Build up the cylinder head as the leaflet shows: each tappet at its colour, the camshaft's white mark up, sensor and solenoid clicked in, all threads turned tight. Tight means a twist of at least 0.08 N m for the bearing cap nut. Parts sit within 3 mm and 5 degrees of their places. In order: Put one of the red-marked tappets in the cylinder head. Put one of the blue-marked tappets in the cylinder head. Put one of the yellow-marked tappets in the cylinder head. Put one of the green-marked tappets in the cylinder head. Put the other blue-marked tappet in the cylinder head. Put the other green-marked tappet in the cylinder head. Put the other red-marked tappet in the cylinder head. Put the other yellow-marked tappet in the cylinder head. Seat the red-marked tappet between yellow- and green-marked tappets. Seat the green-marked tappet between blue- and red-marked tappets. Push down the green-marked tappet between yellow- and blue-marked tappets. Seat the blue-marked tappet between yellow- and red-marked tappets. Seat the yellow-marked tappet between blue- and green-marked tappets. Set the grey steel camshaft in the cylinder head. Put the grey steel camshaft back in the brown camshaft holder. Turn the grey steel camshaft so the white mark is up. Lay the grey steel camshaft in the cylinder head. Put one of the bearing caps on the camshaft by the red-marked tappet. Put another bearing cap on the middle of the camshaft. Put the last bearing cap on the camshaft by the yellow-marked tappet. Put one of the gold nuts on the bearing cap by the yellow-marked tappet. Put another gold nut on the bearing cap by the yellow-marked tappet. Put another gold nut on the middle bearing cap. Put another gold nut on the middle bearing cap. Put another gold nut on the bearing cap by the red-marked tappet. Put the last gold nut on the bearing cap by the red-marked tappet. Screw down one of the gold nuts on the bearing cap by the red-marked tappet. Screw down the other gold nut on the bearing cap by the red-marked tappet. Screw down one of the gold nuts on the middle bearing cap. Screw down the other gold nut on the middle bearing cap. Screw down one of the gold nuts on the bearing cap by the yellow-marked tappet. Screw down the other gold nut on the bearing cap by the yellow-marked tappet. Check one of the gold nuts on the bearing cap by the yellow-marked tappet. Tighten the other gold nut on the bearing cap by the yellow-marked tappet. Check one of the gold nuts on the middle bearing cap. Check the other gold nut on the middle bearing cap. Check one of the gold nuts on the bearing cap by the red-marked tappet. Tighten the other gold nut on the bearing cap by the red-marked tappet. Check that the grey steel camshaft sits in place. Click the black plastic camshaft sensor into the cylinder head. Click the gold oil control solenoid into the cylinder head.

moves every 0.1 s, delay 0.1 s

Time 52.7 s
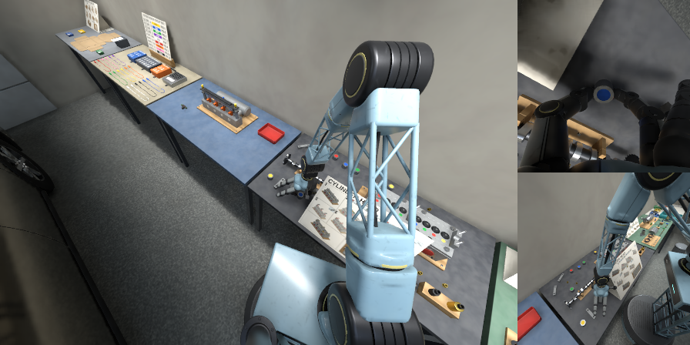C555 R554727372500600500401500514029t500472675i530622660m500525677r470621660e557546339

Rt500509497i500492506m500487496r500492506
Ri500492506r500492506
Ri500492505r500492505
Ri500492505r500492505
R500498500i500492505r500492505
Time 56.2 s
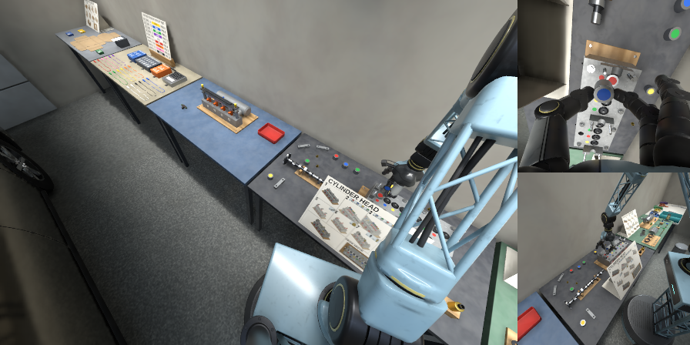C555 R647685354499600499557501582028t500473675i530595676m500524677r470595676e586524310

R525524495501510499500
R512525498
R504521500500501499500
R501514500
R499507500
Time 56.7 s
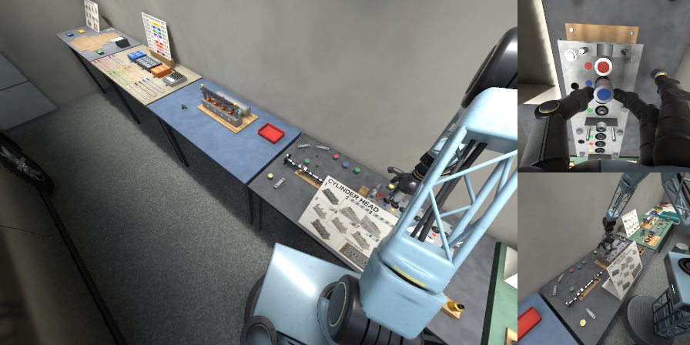C555 R657697352500600500567500574028t500473675i530595676m500524677r470595676e597534317

hold
hold
hold
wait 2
R502501498504500505500e513500493
R503503496507500508500
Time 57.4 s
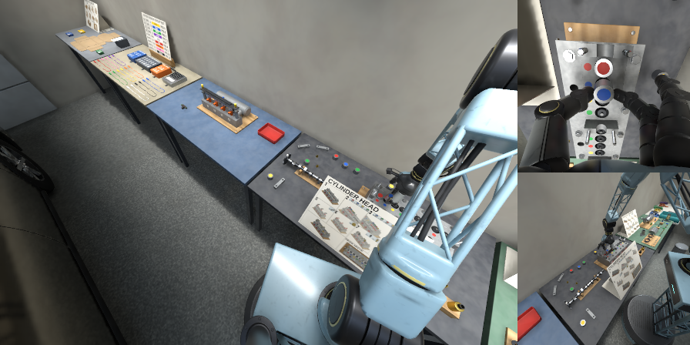C555 R657698352500600500567500574028t500473675i530595676m500524677r470595676e598535318

R504504496506500506500
R501505498
R499505500
R499504500
R501504500
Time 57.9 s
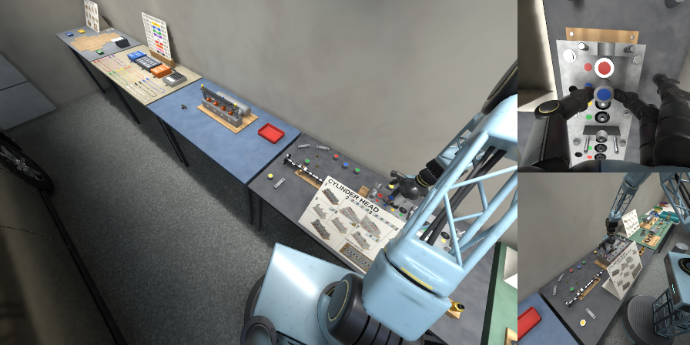C555 R657701351492599507567500574028t500473675i530595676m500524677r470595676e606535314

R500504500
R501503500499500499500
R502501498498500497500
R500501500496500495500
R497502502494500494500
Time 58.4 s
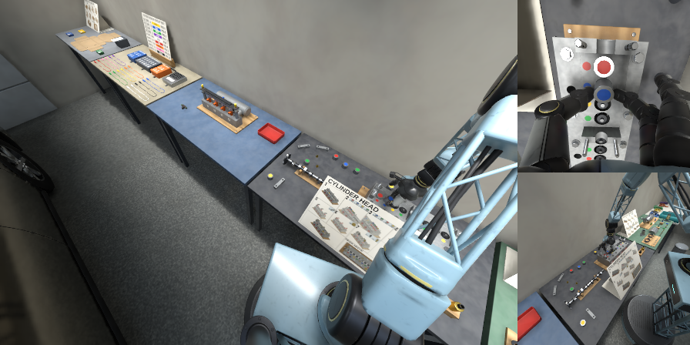C555 R658702351494600505567500574028t500473675i530595676m500524677r470595676e605537315

R497503503
R498504502
R499504500
R499504500500500499500
hold
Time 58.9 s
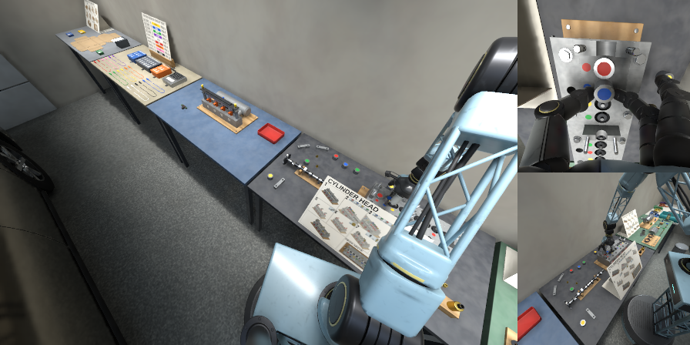C555 R657703352499600500567500574027t500474675i530595676m500524677r470595676e599538321

hold
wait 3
R499505500
R499506500t500505499m500490497
Rt500502500m500497499
Rt500499500m500500501
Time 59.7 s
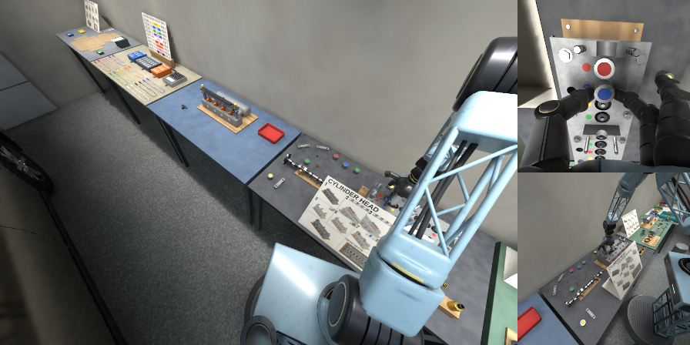C555 R657703352500600500567500574027t500474674i530595676m500525677r470595676e599538321

Rm500501500
Rt500498500
Rm500502500
Rt500496501m500504501
Rt500491501i500510495m500508501r500510495
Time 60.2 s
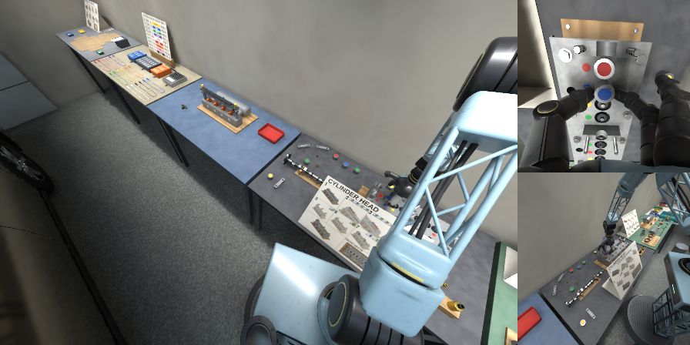C555 R657703352500600500567500574029t500473673i530595676m500526676r470595676e599538321

Rt500488503i500517490m500510502r500519489
Rt500486503i500517490m500511502r500520488
Rt500486503i500515490m500511502r500518488
Rt500486503i500513490m500510502r500511492
Rt500487503r500507494
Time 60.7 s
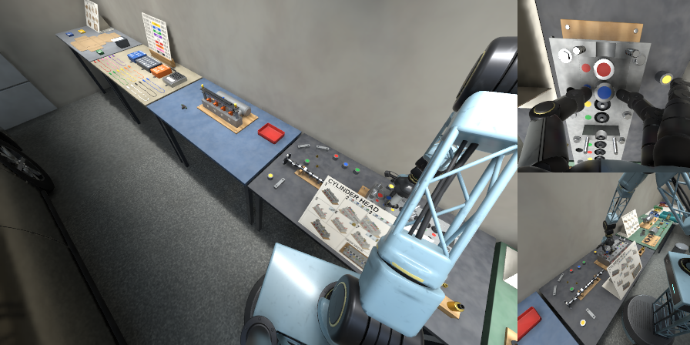C555 R657703352500600500567500574044t500466674i530617664m500534677r470619662e599538321

Rt500493502i500506495m500504501r500505496
Rt500500501i500504496m500497500r500502498
Rt500506499i500499500m500490498r500495504
Rt500509498i500493505m500485497r500493506
R500505500t500509498i500492506m500486497r500492506
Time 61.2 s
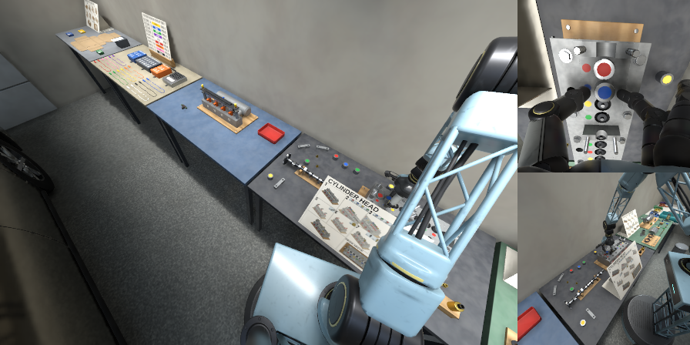C555 R657703352500600500567501574042t500465675i530621660m500530677r470621660e599538321

R500497501t500497501i500505496m500507502r500505496
R498487501t500494502i500507495m500512503
R493473501t500492503i500507494m500513503
R487463504500499500500t500496501i500502498m500505501
R476459509500498500500m500501500
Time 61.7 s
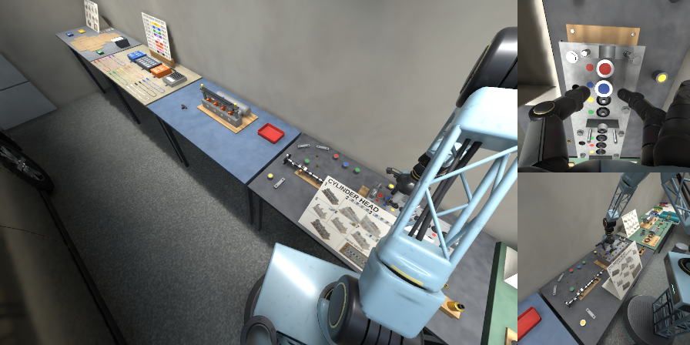C555 R655695352500600500567500574050t500463676i530623658m500536679r470624658e595534318

R465459512500498500500
R455462516500497500500i500503497
R449468518499495501500
R446475520499494501500i500503497e462485489
R444481521499494500500i500503497
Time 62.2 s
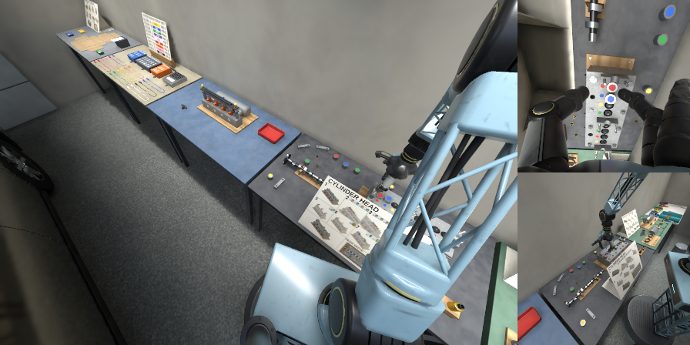C555 R633675360500600501562499579051t500462676i530620661m500536678r470624657e577520309

R442485521499494500500i500503497
R442487521500493501500i500503497
R442490521500493501500i500506495
R441493521500493501500
R441495522500492500500i500505496
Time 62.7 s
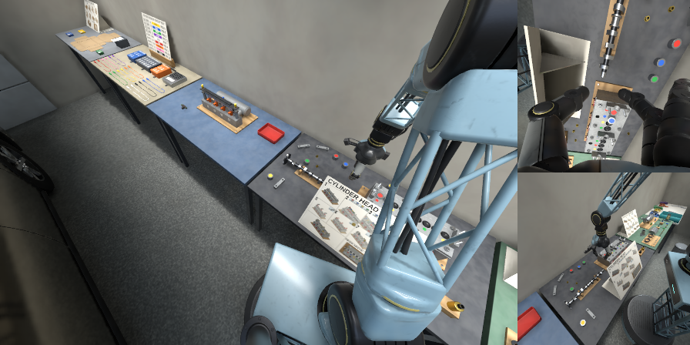C555 R601668372500600500552500586051t500462676i530620661m500536678r470624657e559515303

R441496522500492500500i500503497
R441497521500492501500
R441499521500492501500e476504505
R441502521500492501500
R440505522500492500500
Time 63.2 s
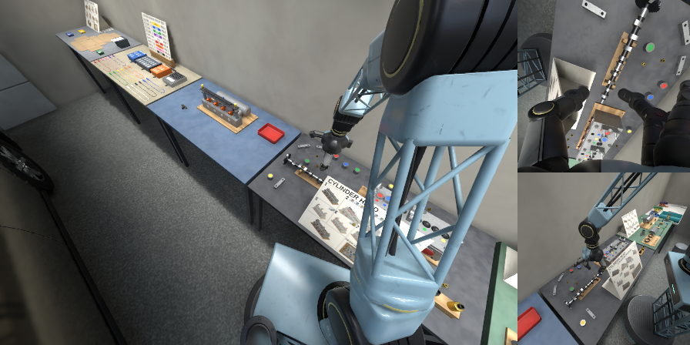C555 R569666383500600500538500592051t500462676i530625657m500536678r470624657e546515303

R442509521500493500500
R442513521500494501500
R444519520500494501500
R446524520501494501500
R450532518501495501500
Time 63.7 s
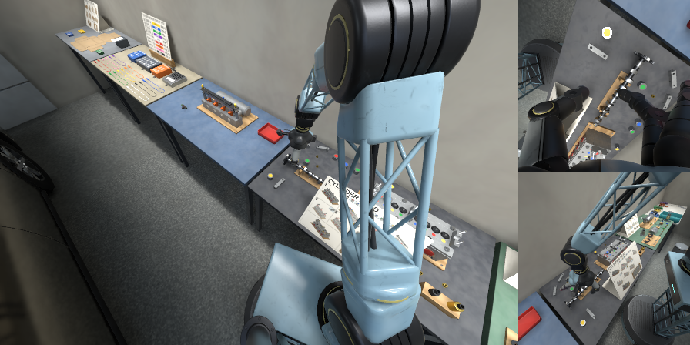C555 R538674394500600499526501596051t500462676i530625657m500536678r470624657e533522311

R455538516501496500500e473528525
R463546514501497500500e475532527
R470550511e480533529
R480550508501499501500e487531527
R488546505e491529524
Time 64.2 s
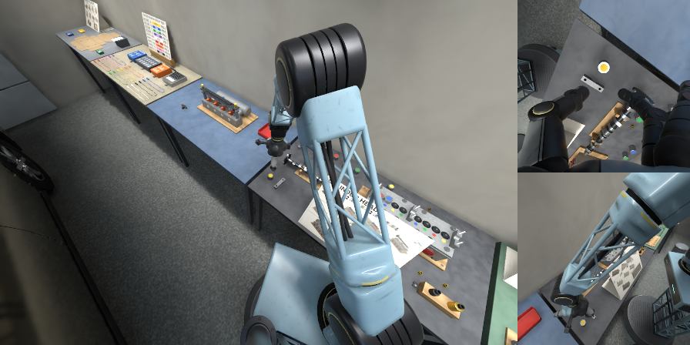C555 R517697402501600499521501598051t500462676i530625657m500536678r470624657e520538325

R494539502
R497531501
R500523501
R501516500
R501508500
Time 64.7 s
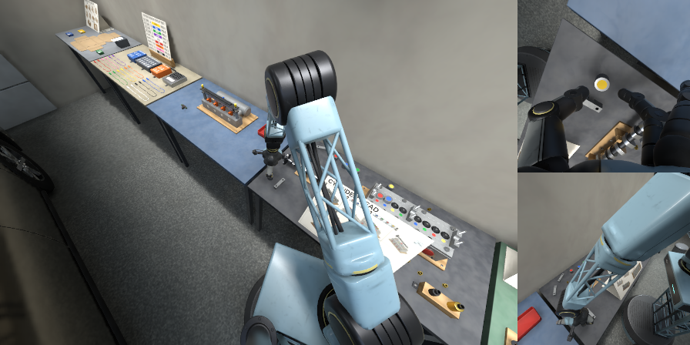C555 R514715403500600500520500598051t500462676i530625657m500536678r470624657e516550335

hold
hold
hold
hold
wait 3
R501507498500496500500
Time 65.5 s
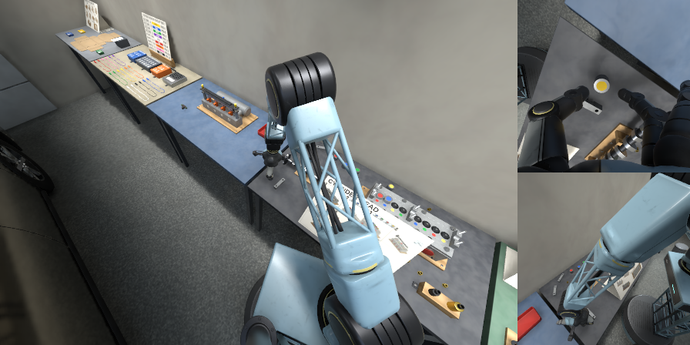C555 R514716403500600500520500598051t500462676i530625657m500536678r470624657e516552336

R502514497500493500500
R502520498
R501521499
R500517499
R500510500
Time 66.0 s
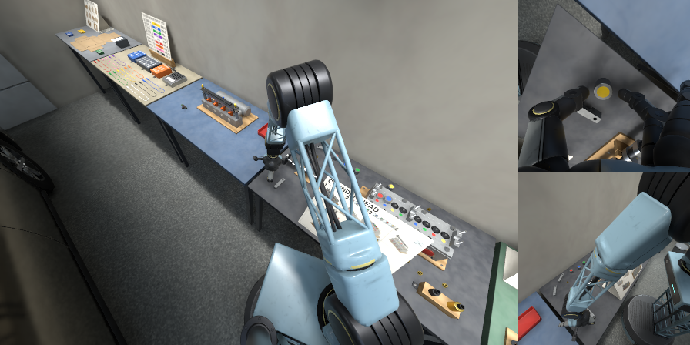C555 R514724402500600500514500599051t500462676i530625657m500536678r470624657e517556339

hold
hold
Rt500502500m500498500
R501500500t500505500m500494500
Rt500509500m500491500
R500500500t500511500m500489500
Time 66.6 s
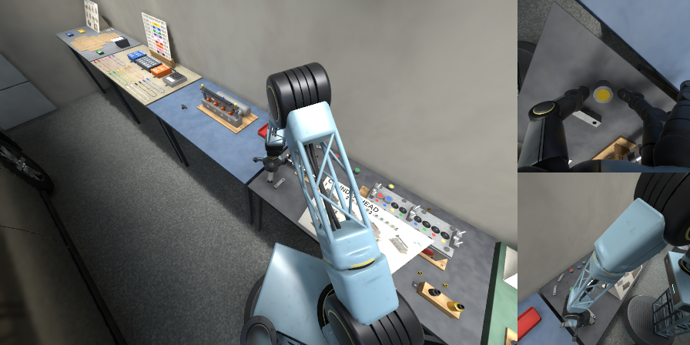C555 R514726402500600500514500599047t500464676i530625657m500534678r470624657e517558341

Rt500508500m500493500
Rt500504499i500498502m500494498r500499500
Rt500506498i500493506m500489496r500496503
Rt500509497i500493506m500484495r500493506
Ri500492506m500486495r500492506
